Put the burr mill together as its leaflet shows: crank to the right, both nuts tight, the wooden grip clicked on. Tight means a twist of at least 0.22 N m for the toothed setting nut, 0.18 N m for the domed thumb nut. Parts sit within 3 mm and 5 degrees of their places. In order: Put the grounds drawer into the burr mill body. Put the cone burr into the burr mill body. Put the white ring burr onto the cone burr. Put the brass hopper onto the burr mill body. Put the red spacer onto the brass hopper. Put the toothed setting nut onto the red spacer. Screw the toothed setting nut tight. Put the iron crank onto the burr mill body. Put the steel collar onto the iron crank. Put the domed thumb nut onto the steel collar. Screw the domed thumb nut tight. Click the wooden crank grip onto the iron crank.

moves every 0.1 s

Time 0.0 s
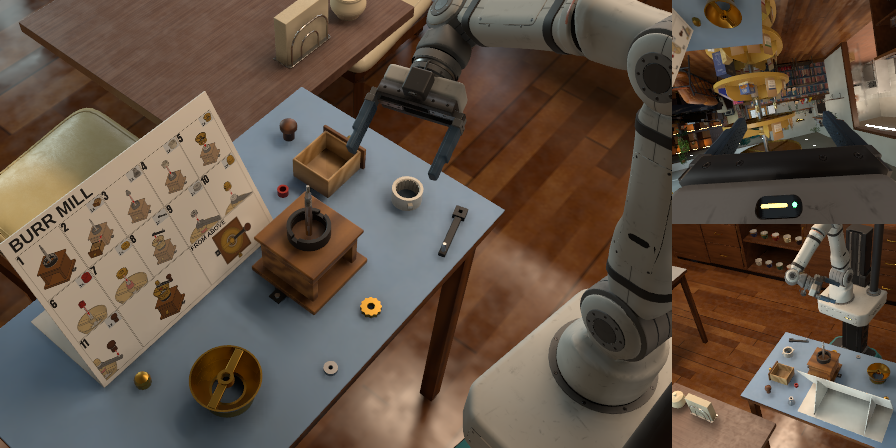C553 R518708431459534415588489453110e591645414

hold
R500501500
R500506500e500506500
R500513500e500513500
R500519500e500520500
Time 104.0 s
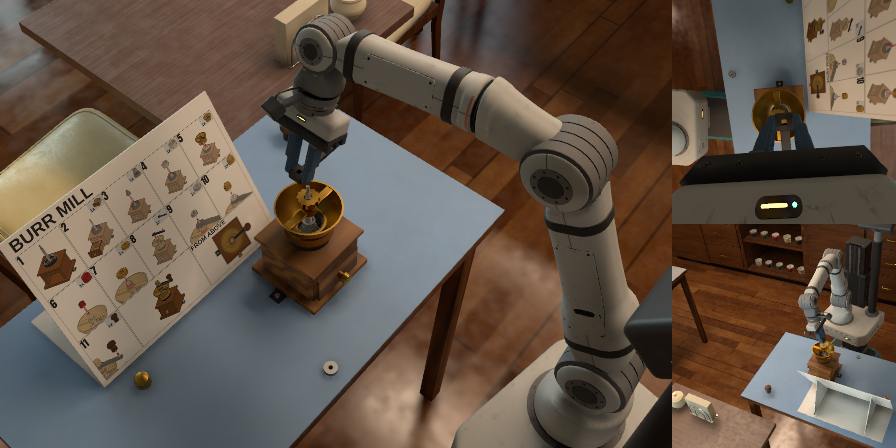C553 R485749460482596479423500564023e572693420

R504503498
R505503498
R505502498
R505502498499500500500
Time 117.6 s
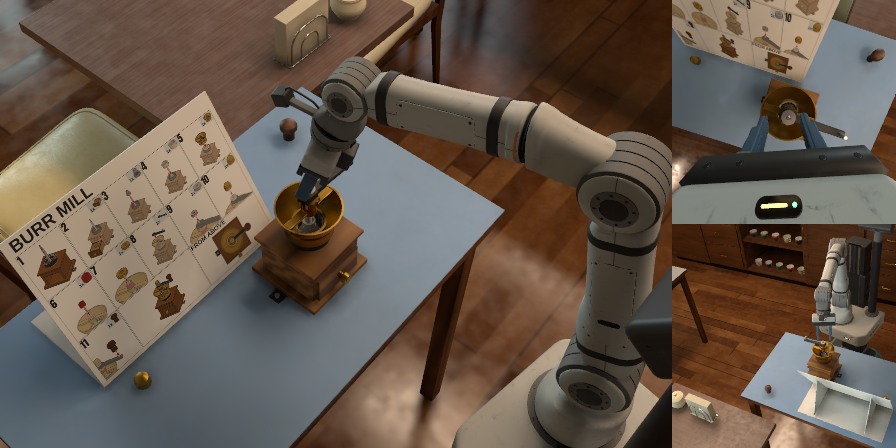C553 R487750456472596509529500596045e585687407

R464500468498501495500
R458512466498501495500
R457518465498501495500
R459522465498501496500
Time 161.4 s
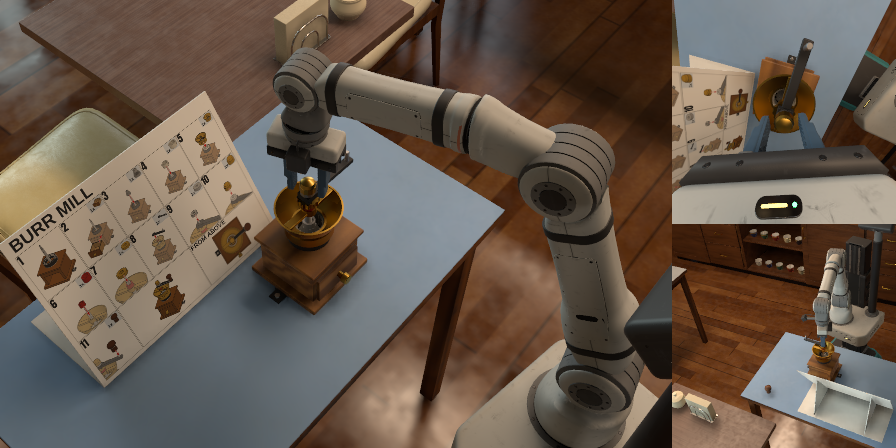C553 R488756459500600500595500467041e570692415

R501489500
R500479502500500500513
R500471509501496501500
R498473519502491502500
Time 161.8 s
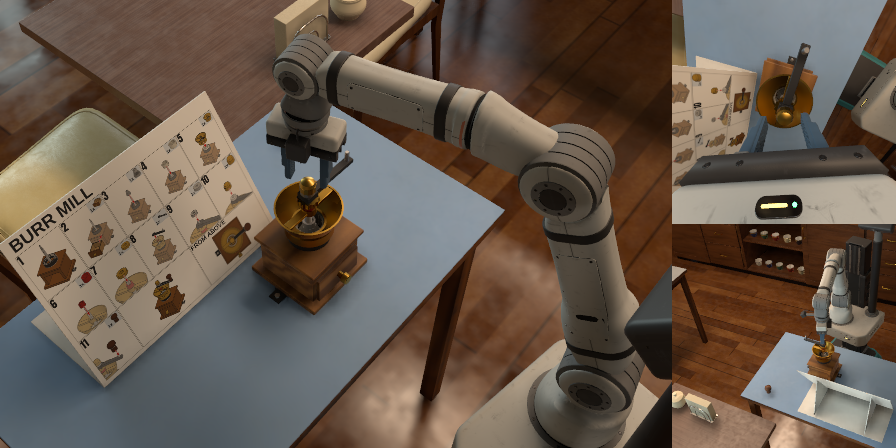C553 R488749460500600500595500469052e570693416

R498490535504484504500
R496510547505478504500
R496522555507475504500
R495524556508475504500
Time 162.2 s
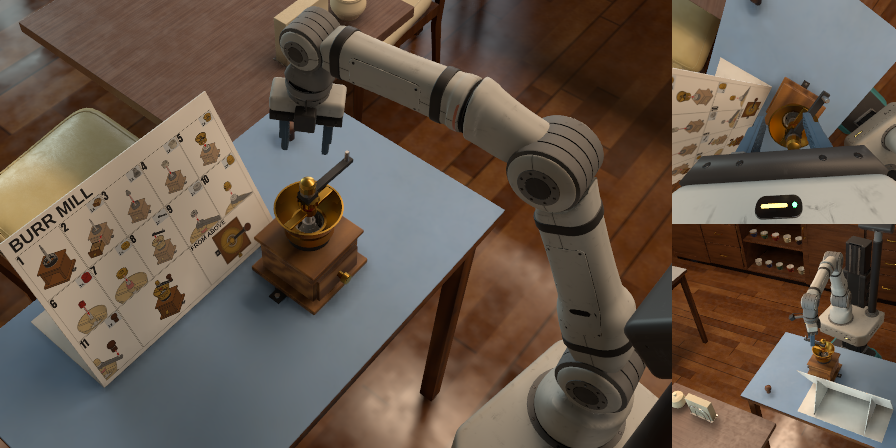C553 R487750477494600506600506496054e567695422

R496525554508475504500
R495528553508475504500
R495530552509476503500
R496531551510477503500
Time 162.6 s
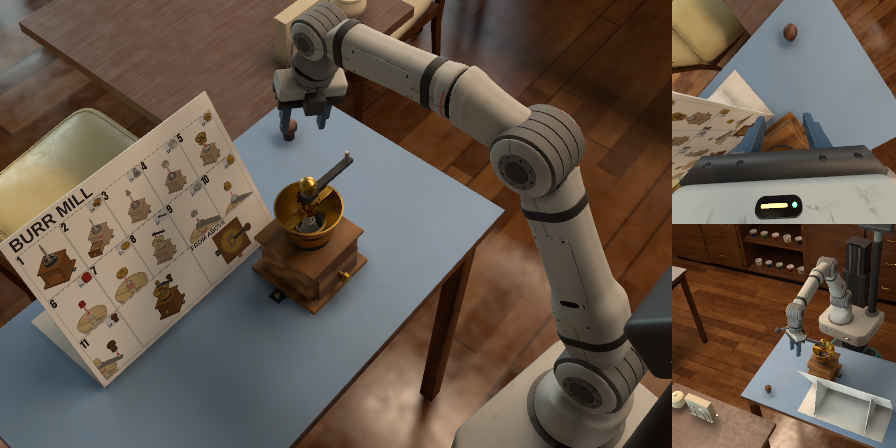C553 R485760498485598512595510531054e564699431

R496533549510478502500
R496536548510479502500
R496537547510479502500
R496537547510480501500
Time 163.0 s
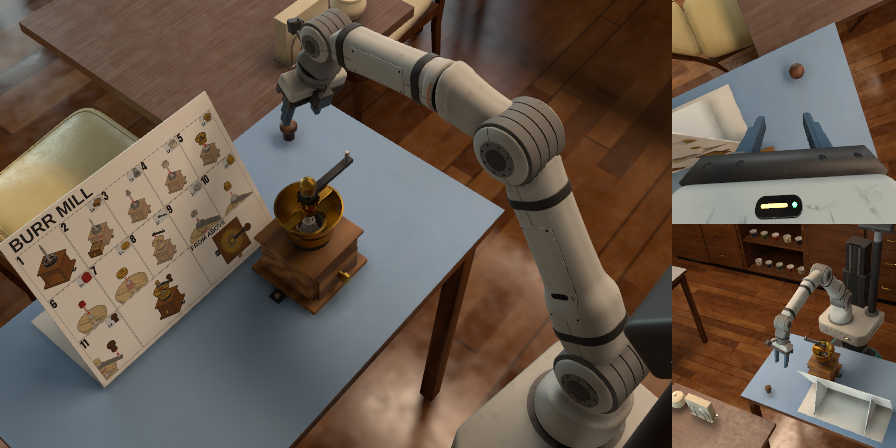C553 R483772516479596519583507556054e561706441

R496537545509481501500
R495537542509484501500
R494533529506489501500
R493526516
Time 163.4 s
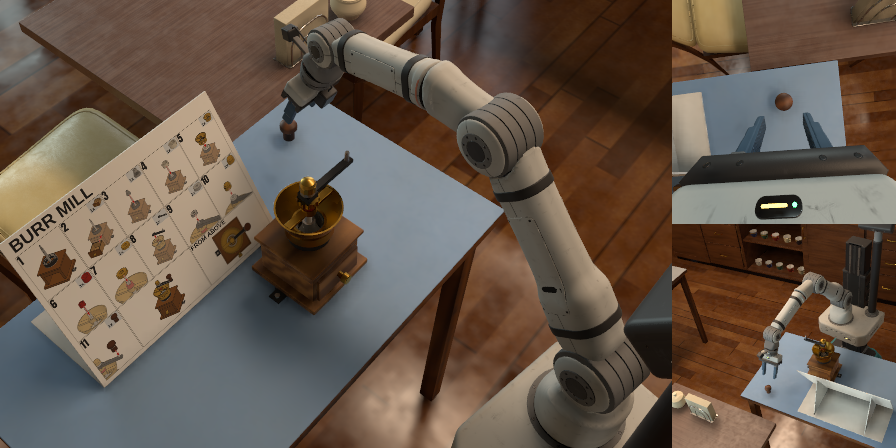C553 R481789534472593524565500576054e557714451

R495516506
R498507502501500500500
hold
hold
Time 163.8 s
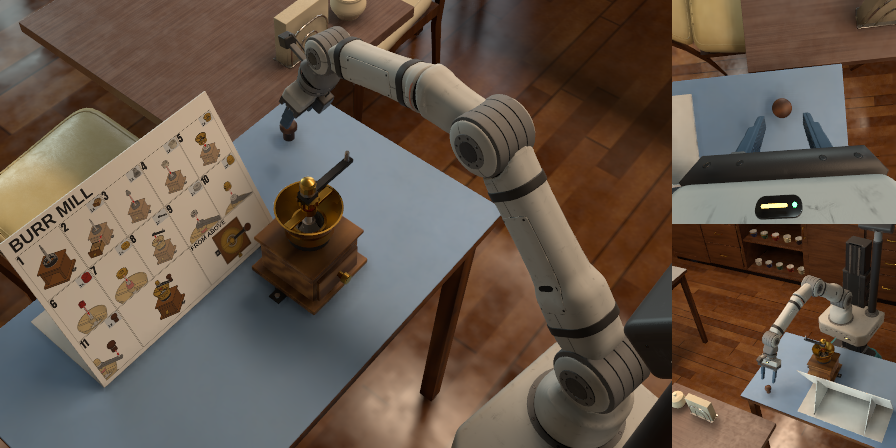C553 R480793536472593524564499577054e555717453

hold
R500500500
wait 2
R497507502
R494515503
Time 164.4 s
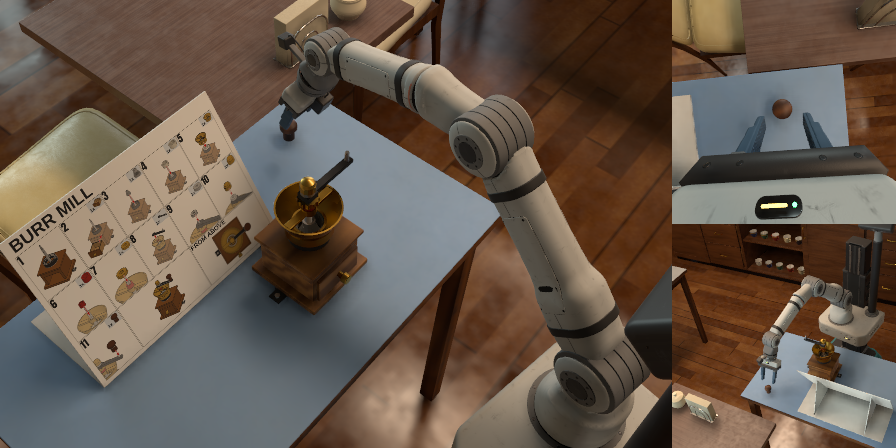C553 R479795536472593525564499576054e555717453

R491522505
R491522505
R493520505
R495516504
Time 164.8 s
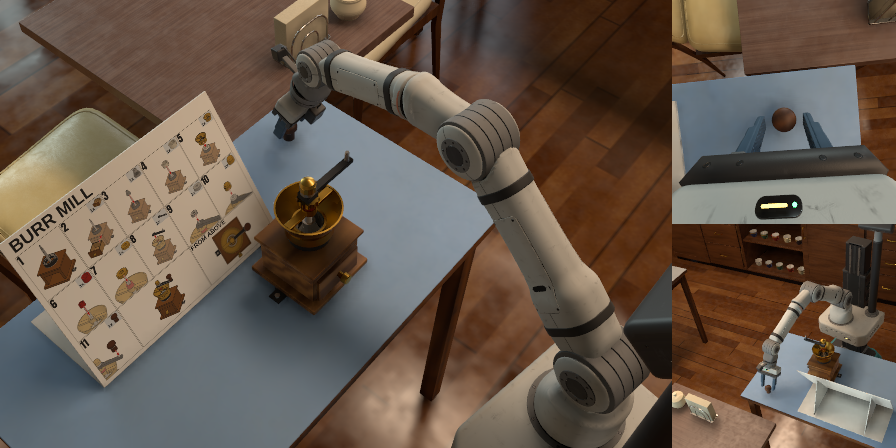C553 R476803538472593524564499576054e552723456

R497508502
R499503501
R500500500
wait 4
R500499500
hold
hold
hold
R500499500500500500470
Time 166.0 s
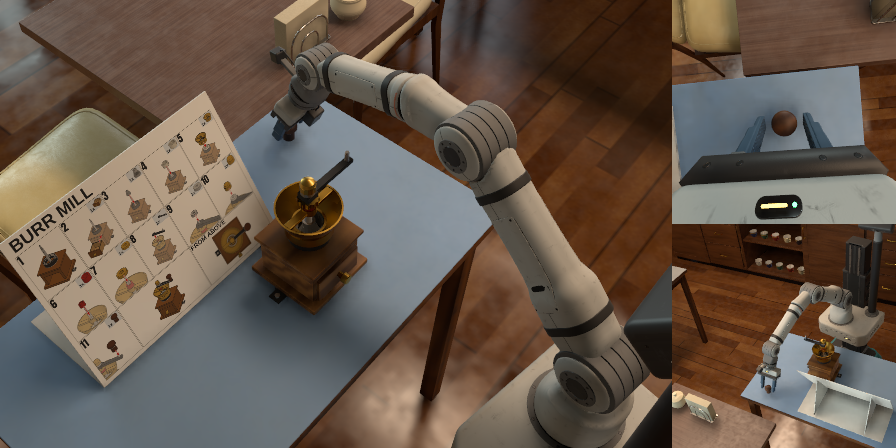C553 R475805539472593524564499576054e551724457

hold
hold
hold
hold
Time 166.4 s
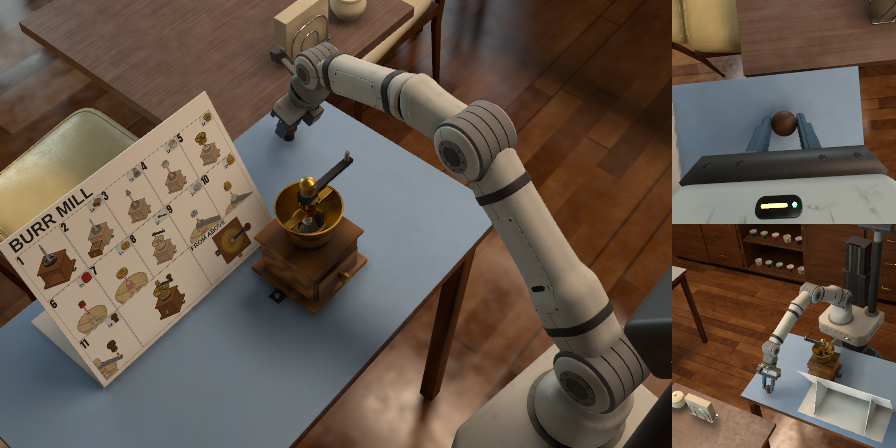C553 R475804539472593524564499576035e551724457

hold
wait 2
R501490499
R502479497
R505465490
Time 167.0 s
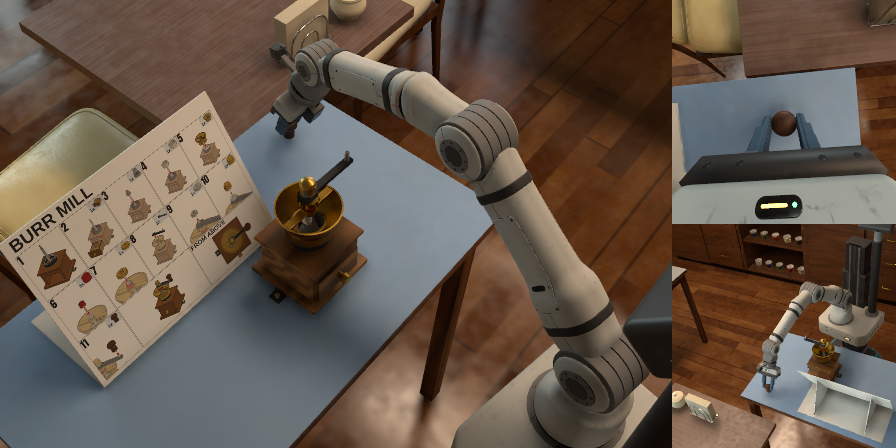C553 R475801538472593525564499576034e552722456

R508459481
R512455472
R515455467
R516457466
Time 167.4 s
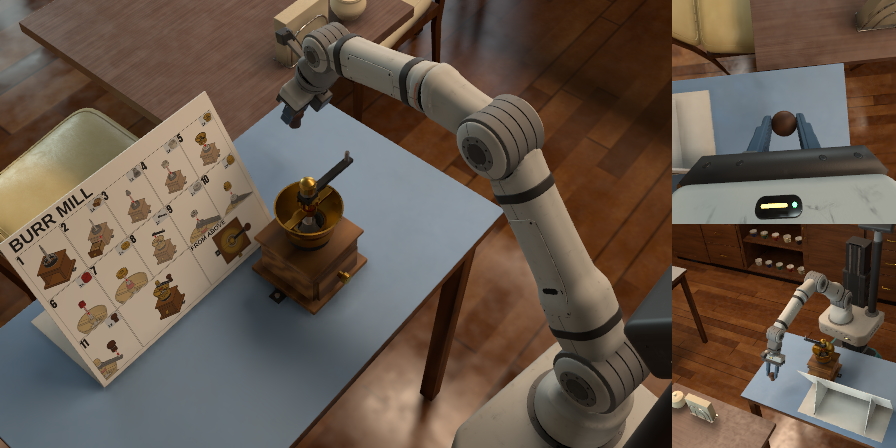C553 R480784528471593525565499576034e558710447

R515457465
R515457465
R516458464
R517459463
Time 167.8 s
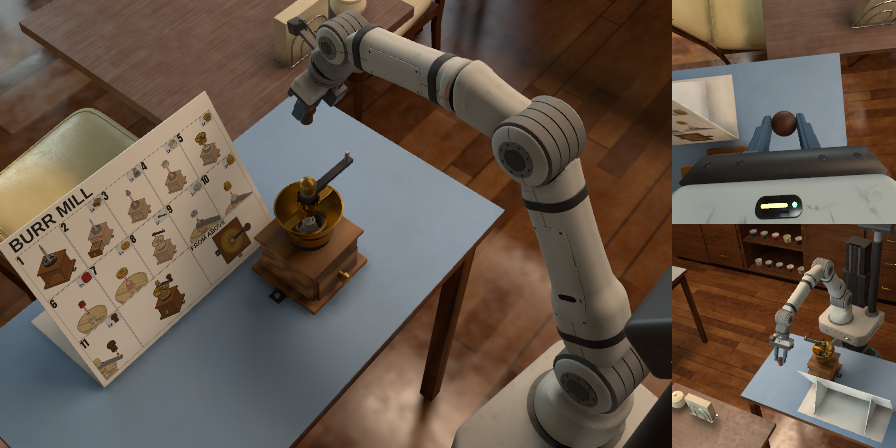C553 R486767514471593525565499576034e567699434

R517461461
R517462460
R518464459
R519466458
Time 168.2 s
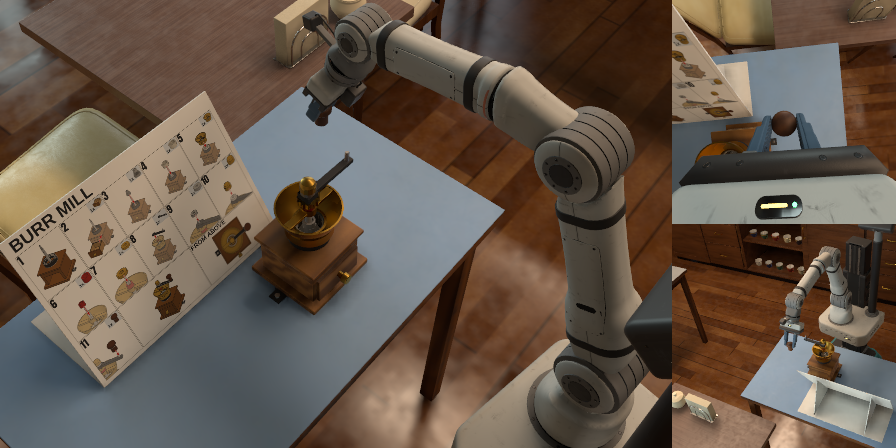C553 R493752499471593525565499576034e578691421

R519467457
R519469457
R518475460
R513493473
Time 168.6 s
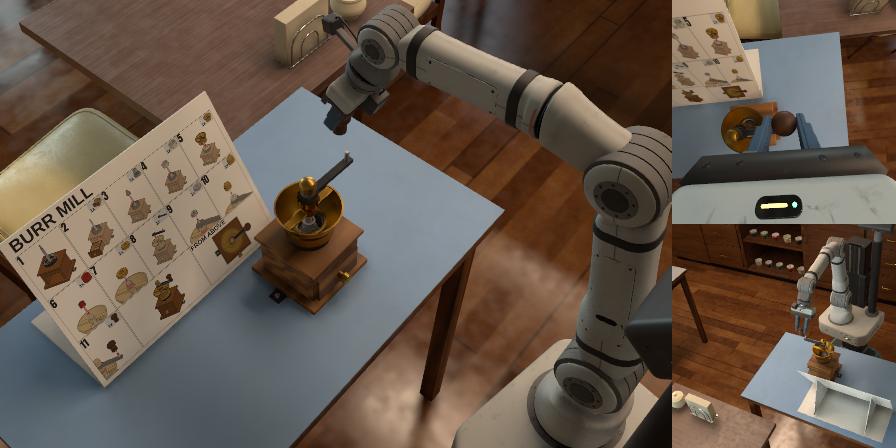C553 R501739482471593525565499576034e590687408

R506510487
R500514497
R499507500
R500502500
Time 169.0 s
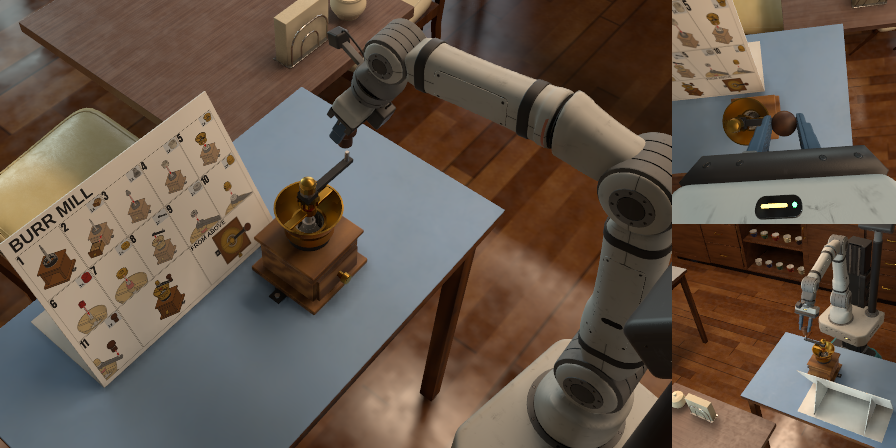C553 R503742478472593525565499576034e592686406

hold
hold
hold
hold
R501501500500501500500
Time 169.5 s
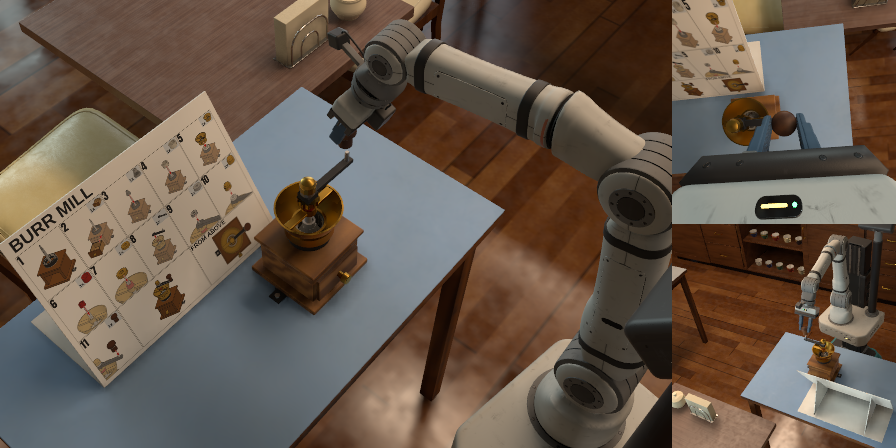C553 R503743478472593525565499576034e592686406

R501503499
R502504499
R502505499
R502505499
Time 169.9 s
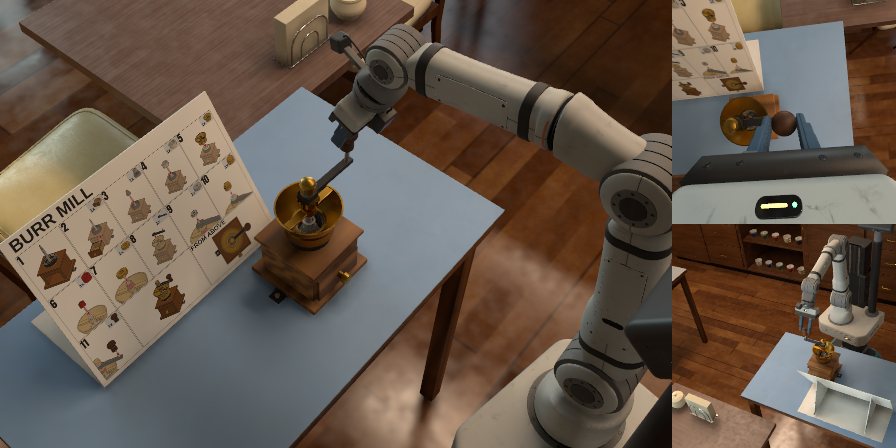C553 R503745478472593525565499576034e592686406

R501505499
R501505499
R501505499
R501505499
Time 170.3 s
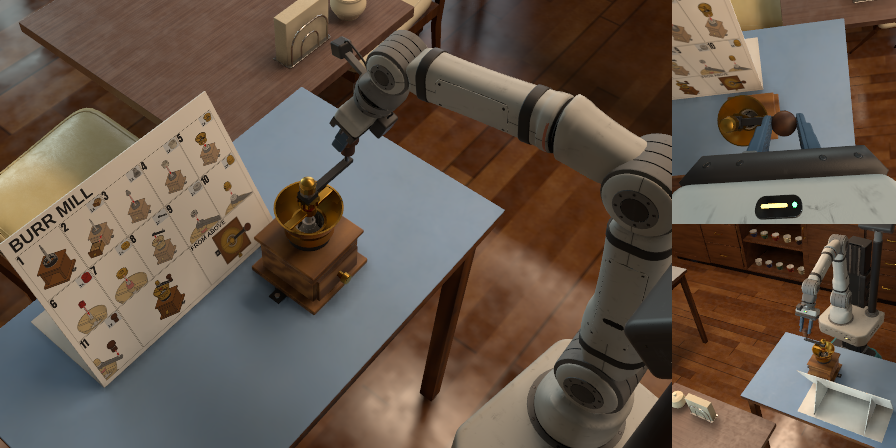C553 R504747478472593525565499576034e593686405

R500505500
R500505500
R500506500
R500506500
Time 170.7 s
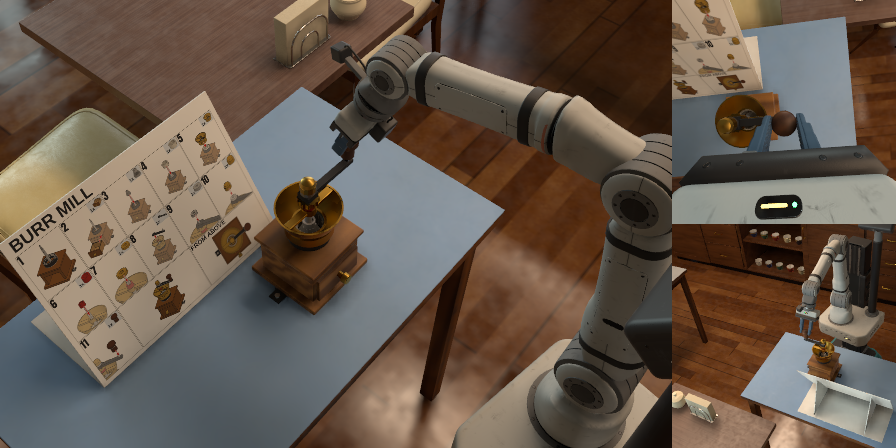C553 R504749478472593525565499576034e593686405

R500506500
R500505500
R500505500
R500505500
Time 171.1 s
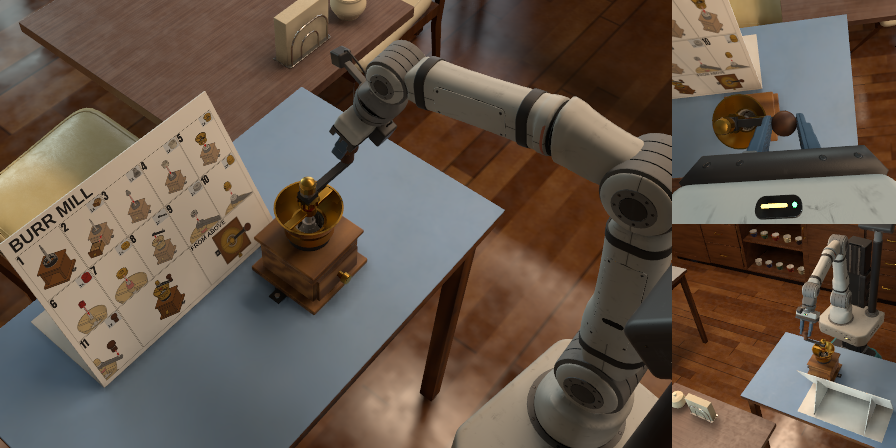C553 R504751478472593525565499576034e592686406

R500506500
R500506500
R500507500
R500509500
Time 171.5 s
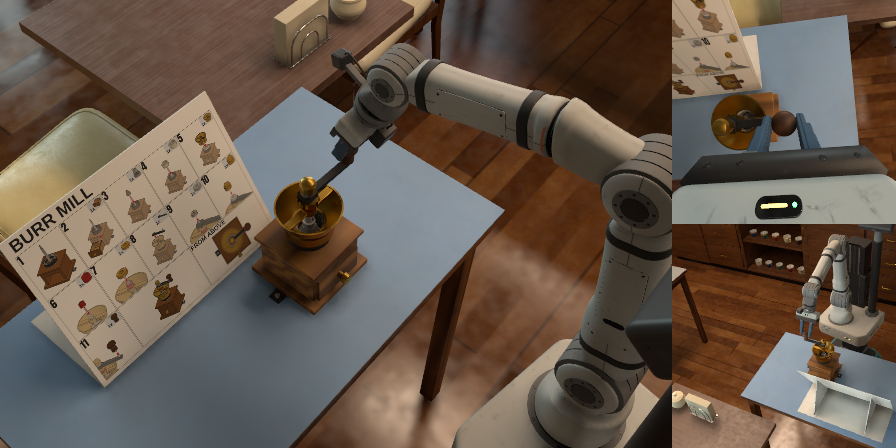C553 R504752478471592526565499576034e593686406

R500511500
R500512500
hold
hold
R500508500
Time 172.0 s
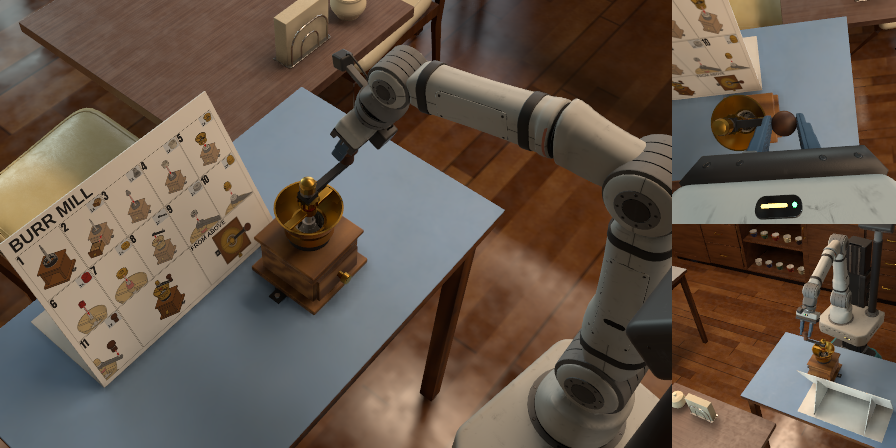C553 R504752478470592526565499576034e593686405

R500504500
R500500500
R501497499
R501496499
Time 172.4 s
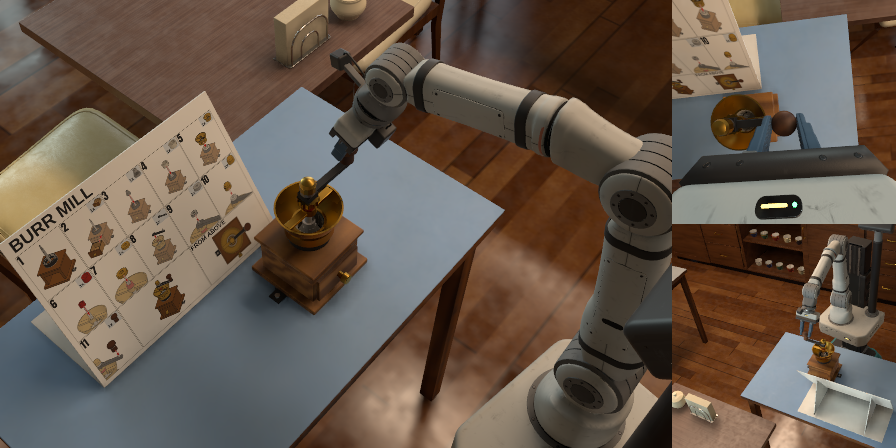C553 R503752478472593525565499576034e592686406

hold
hold
R501499500500500500500
hold
hold
hold
R500500500
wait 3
R500500500500500500516
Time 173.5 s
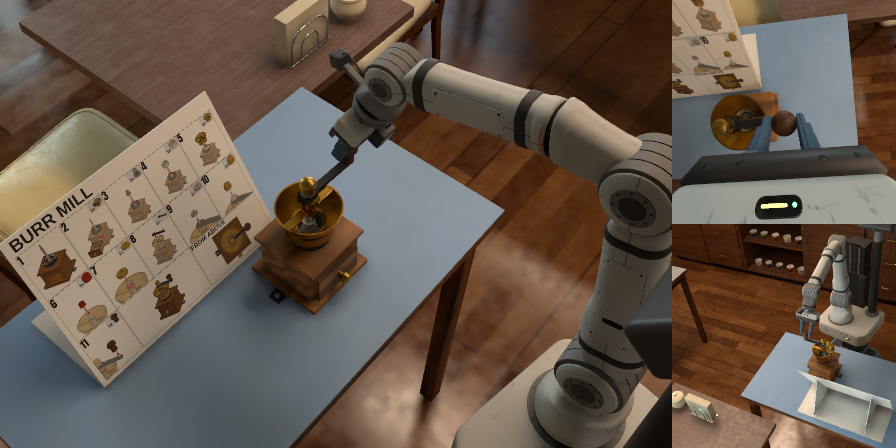C553 R503752478472593525565499576034e592686406

hold
hold
hold
R501498499
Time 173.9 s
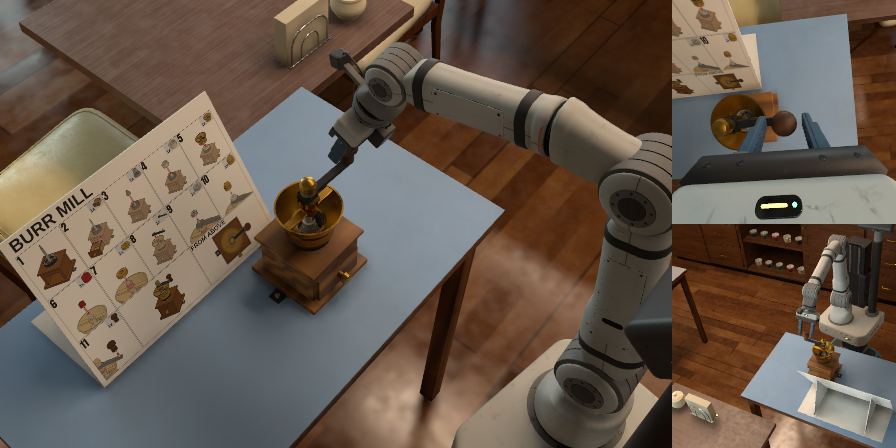C553 R503752478472593525565499576050e592686406

R503490497500500501500
R506480495
R508471493
R509465492
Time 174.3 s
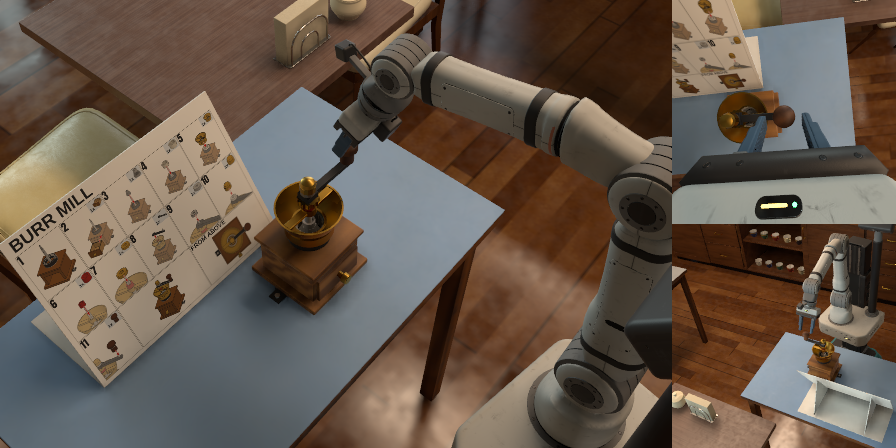C553 R506745476472593525565499576050e595686404

R509459492
R509454492
R508455492
R507458493
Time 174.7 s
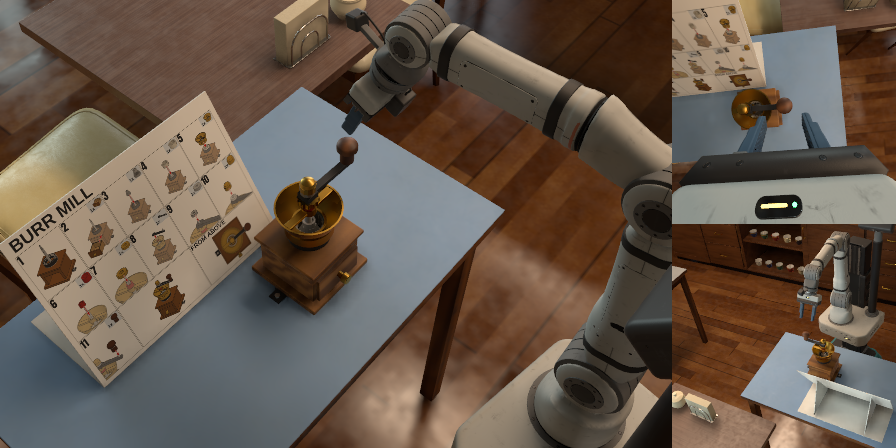C553 R509728473472593525565499576050e598686401

R506468495
R504479497
R502491499
R500496500
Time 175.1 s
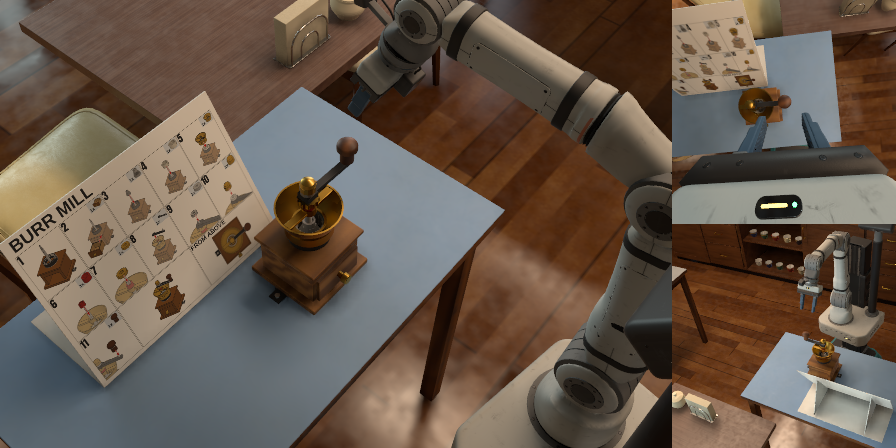C553 R511718471472592525565499576050e599686401

hold
hold
hold
hold
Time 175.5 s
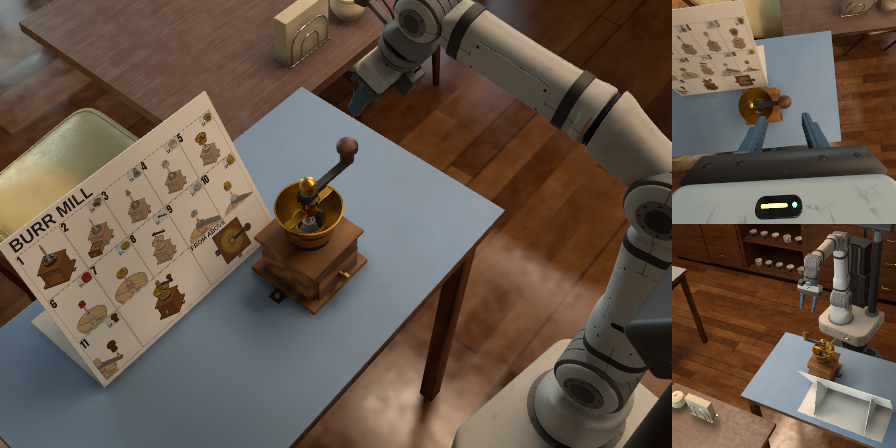C553 R511718471472593525565499576050e598686401

hold
hold
hold
hold
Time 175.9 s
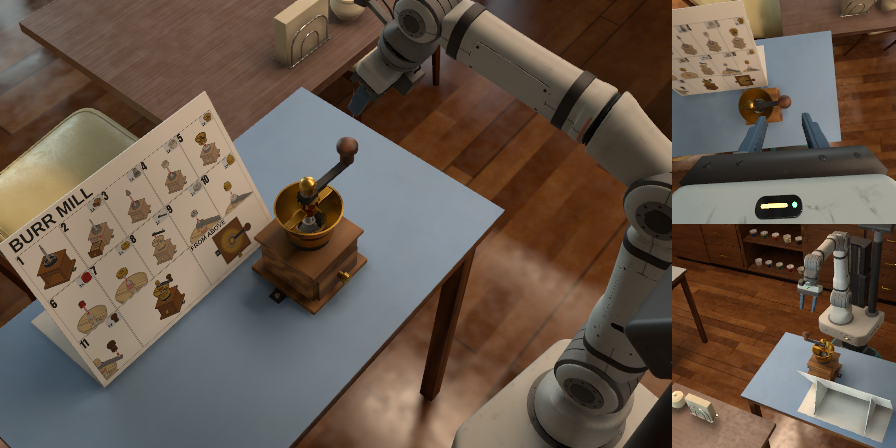C553 R511718471472593525565499576050e598686401

hold
hold
hold
hold
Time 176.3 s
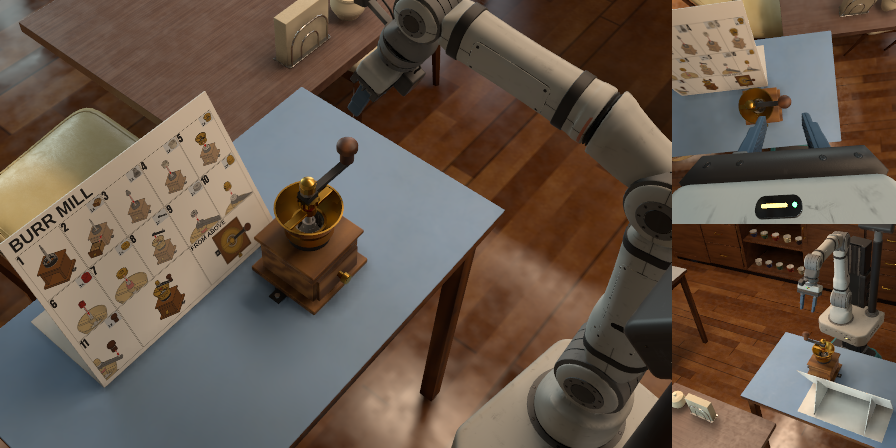C553 R511718471472593525565499576050e598686401

done
